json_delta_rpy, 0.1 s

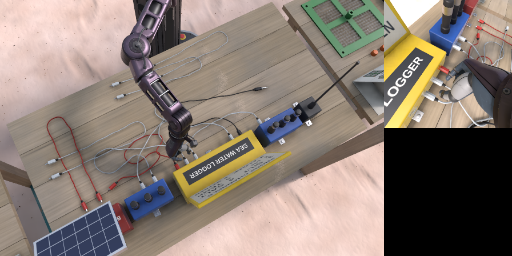R 402 -632 75, 50 18 -85, -43 -80 -42, 16, tips 12 20 104, 13 60 105, 6 37 58, -9 34 51, -18 33 47. Base. Camera 509 -885 1231, -11 30 -95, 86 51 6

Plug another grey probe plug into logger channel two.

{"arm": {"position": {"x": -11.5, "y": 12.1, "z": 4.3}, "rotation": {"roll": -0.7, "pitch": 0.6, "yaw": -3.3}, "ring": {"ring_x": -0.1, "ring_y": 0.5, "ring_z": 1.1}, "little": {"little_x": 0.4, "little_y": -0.1, "little_z": 1.0}}}
